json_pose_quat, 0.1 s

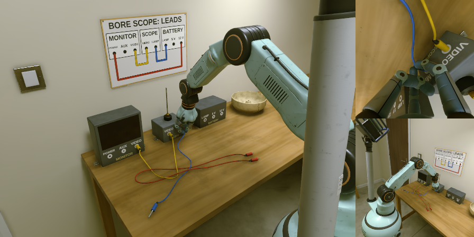R 634 -46 49, 24 -4 -97, 97 3 24, 13, tips 0 28 100, 9 3 145, -6 1 143. Base. Camera -180 545 629, 74 -50 -45, -57 -82 -3
{"arm": {"position": [0.634, -0.046, 0.049], "rotation": [0.102, 0.694, 0.709, 0.072], "gripper": 0.013, "thumb": [0.000, 0.028, 0.100], "index": [0.009, 0.003, 0.145], "middle": [-0.006, 0.001, 0.143]}, "base": [0.000, 0.000, 0.000]}

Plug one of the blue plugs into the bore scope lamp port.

{"arm": {"position": [0.632, -0.046, 0.049], "rotation": [0.100, 0.694, 0.710, 0.071], "gripper": 0.022, "thumb": [0.000, 0.028, 0.101], "index": [0.016, 0.007, 0.144], "middle": [-0.014, 0.005, 0.142]}}
